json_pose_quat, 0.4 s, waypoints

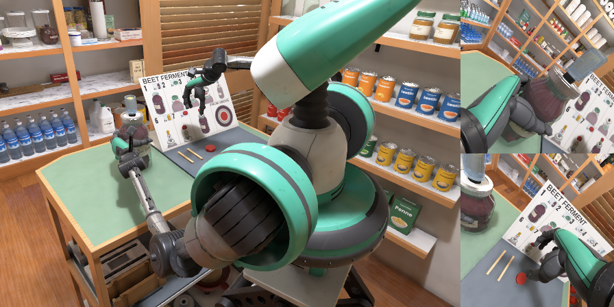R 559 -304 206, 0 -1 -100, 98 -18 0, 54, tips 15 12 125, 24 81 125, 7 81 125, -10 40 66, -21 40 59. L 671 -105 123, 32 -93 -18, -95 -32 -2, 96, tips 15 9 123, 21 -108 121, 4 -107 126, -13 -106 122, -28 -102 103. Base. Camera -128 540 652, 45 -73 -51, -83 -55 6
{"right": {"position": [0.559, -0.304, 0.206], "rotation": [0.004, 0.767, 0.642, -0.001], "gripper": 0.054, "thumb": [0.015, 0.012, 0.125], "index": [0.024, 0.081, 0.125], "middle": [0.007, 0.081, 0.125], "ring": [-0.010, 0.040, 0.066], "little": [-0.021, 0.040, 0.059]}, "left": {"position": [0.671, -0.105, 0.123], "rotation": [0.368, 0.622, -0.453, 0.523], "gripper": 0.096, "thumb": [0.015, 0.009, 0.123], "index": [0.021, -0.108, 0.121], "middle": [0.004, -0.107, 0.126], "ring": [-0.013, -0.106, 0.122], "little": [-0.028, -0.102, 0.103]}, "base": [0.000, 0.000, 0.000]}

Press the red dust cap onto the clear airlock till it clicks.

{"right": {"position": [0.523, -0.364, 0.079], "rotation": [0.001, 0.775, 0.631, -0.004], "thumb": [0.015, 0.011, 0.125], "index": [0.023, 0.082, 0.125]}, "left": {"position": [0.671, -0.106, 0.123], "rotation": [0.372, 0.622, -0.452, 0.520], "gripper": 0.087, "thumb": [0.014, -0.014, 0.126], "index": [0.021, -0.100, 0.124], "middle": [0.004, -0.091, 0.128], "ring": [-0.012, -0.098, 0.124], "little": [-0.028, -0.102, 0.104]}}
